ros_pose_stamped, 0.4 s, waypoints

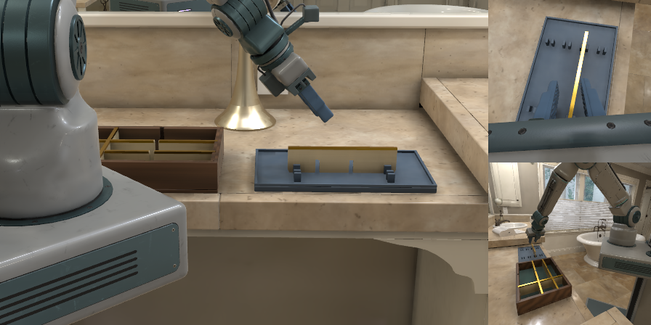R 639 109 119, 56 -30 -77, -47 -88 1, 29. Base. Camera -275 -705 463, 63 70 -34, 74 -67 0
pose: {position: {x: 0.6389, y: 0.1088, z: 0.1194}, orientation: {x: 0.914, y: -0.228, z: 0.325, w: 0.086}}
gripper: {position: 0.0292}
base: {forward: 0.0000, left: 0.0000, turn_left: 0.000}

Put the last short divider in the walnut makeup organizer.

pose: {position: {x: 0.6548, y: 0.0863, z: 0.1179}, orientation: {x: 0.875, y: -0.349, z: 0.309, w: 0.129}}
